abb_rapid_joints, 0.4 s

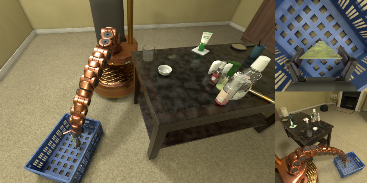R joints 10 35 9 5 -13 13 47, 692 -371 87, 15 -33 -93, -91 -41 0, 96. Torso joints 116. Camera 1175 -46 1034, -67 18 -72, 22 97 4
MoveAbsJ [10.4,34.8,9.5,5.3,-12.8,12.9,46.8], vmax, fine, tool0;
g_MoveTo 96.0;
Set_torso [116.4];

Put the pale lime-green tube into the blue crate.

MoveAbsJ [4.7,31.1,13.3,9.1,-18.3,11.5,48.6], vmax, fine, tool0;
